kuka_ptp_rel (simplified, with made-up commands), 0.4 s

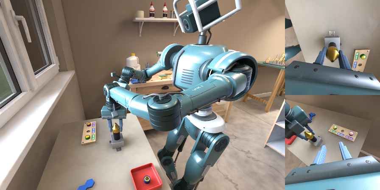R joints 28 53 -32 128 -127 64 14, 460 -156 164, 56 47 -68, 64 -77 0, 42. L joints 80 15 -91 85 -99 86 -35, 470 17 94, 1 1 -100, 96 -27 0, 38. Torso joints 462. Base. Camera 501 592 526, -26 -88 -41, -96 29 -1

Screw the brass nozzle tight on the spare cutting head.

R: PTP_REL {A1 -0.03, A2 0.03, A3 0.02, A4 0.09, A5 -0.03, A6 0.01, A7 0.05}
L: PTP_REL {A1 1.51, A2 -0.21, A3 -1.99, A4 -0.32, A5 1.76, A6 -1.09, A7 -47.61}
L: GRIP(0.0)
